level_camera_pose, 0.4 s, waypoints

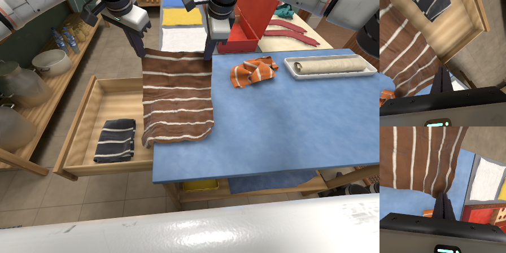R 64 323 528, -8 94 33, -7 -34 94, 2. L -172 311 522, 0 94 35, -87 -17 46, 1. Base. Head -5 56. Camera 1249, 0 83 56, 100 0 0
R516581382492594533493466594002 L457578381500594535413483546001 B500500500 E500500

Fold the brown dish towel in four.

R516580381492594533493466594000 L456577379501594534413484547000
